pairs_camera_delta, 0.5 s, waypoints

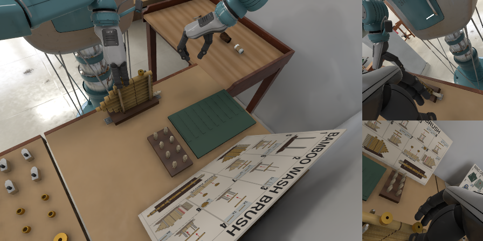R -167 -121 572, -9 54 83, 21 83 -52, 23, tips 14 28 124, 24 66 125, 6 67 125. L 39 -200 616, -9 54 84, 99 -5 14, 24, tips 15 -28 124, 24 -66 125, 6 -66 125. Base. Camera 586, 9 -54 -84

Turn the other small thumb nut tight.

R: position x=-23 y=+4 z=-31 rotation rx=+7.8 ry=+14.8 rz=-15.7 grip=+1 thumb thumb_x=+0 thumb_y=+0 thumb_z=+0 index index_x=+0 index_y=+1 index_z=+1 middle middle_x=+0 middle_y=+0 middle_z=+0 | L: position x=+0 y=+0 z=+0 grip=+1 thumb thumb_x=+0 thumb_y=+0 thumb_z=+0 index index_x=+0 index_y=+1 index_z=+0 middle middle_x=+0 middle_y=+0 middle_z=+0 | base forward=+0 left=+0 turn_left=+0.0
